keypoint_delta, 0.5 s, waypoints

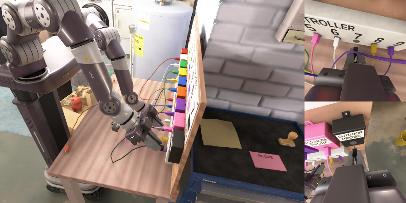R 59 518 396, 70 70 -12, -17 0 -99, 13. L 98 680 635, 70 70 -12, -17 1 -98, 13. Base. Camera 769, 5 63 77, 100 -8 0

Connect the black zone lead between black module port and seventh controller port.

R501500503498500485502500511 L500500502503501512498501486 B500500500
